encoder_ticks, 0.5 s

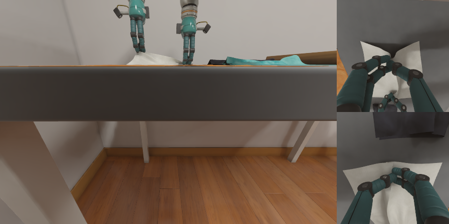R joints 136 28 -84 27 -79 97 27, 700 -77 13, -1 0 -100, -100 -3 1, 0, tips 0 0 139, 12 6 143, -12 6 143. L joints 139 35 -85 34 -76 100 29, 692 112 59, -1 -1 -100, 100 0 -1, 0, tips 0 -6 141, 12 -13 144, -12 -5 145. Torso joints 241. Base. Head 0 23. Camera 175 0 2, 92 0 -39, 0 -100 0
3596,2367,1087,2359,1147,3153,2360,0,0,0,139,12,6,143,-12,6,143,3633,2452,1081,2432,1179,3191,2378,0,0,-6,141,12,-13,144,-12,-5,145,241,0,0,2048,2049,2309

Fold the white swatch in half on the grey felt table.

3614,2355,1088,2325,1148,3173,2342,75,0,-48,145,12,46,147,-12,48,147,3633,2450,1080,2428,1179,3191,2376,0,0,-17,134,12,-5,141,-12,8,139,241,0,0,2048,2049,2309
